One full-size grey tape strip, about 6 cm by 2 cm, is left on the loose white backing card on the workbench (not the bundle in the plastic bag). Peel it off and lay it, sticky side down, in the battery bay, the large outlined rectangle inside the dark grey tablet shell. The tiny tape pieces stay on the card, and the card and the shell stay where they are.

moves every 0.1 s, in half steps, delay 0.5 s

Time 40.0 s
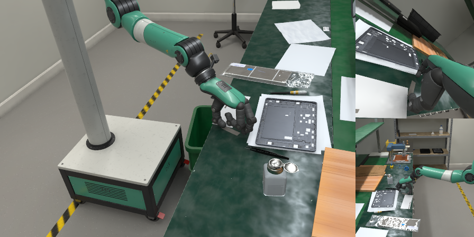C535 R525658451503599486572488432037t522518641i523596642m508554593

hold
hold
R504508497
R504506497
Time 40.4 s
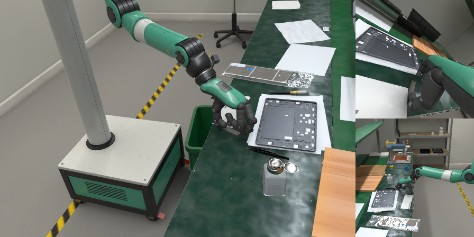C535 R525658451503599486572489432036t523519640i523596642m508554593

R504504499t503507500
R504500499
R504498499t503508500
R504496499
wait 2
R504496499t502507498
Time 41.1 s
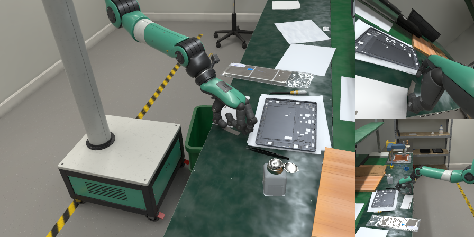C535 R525658451503599486572488432036t523519641i523596642m508554593

R504494499
R504494499
Rt501506498
R504496499500502500500
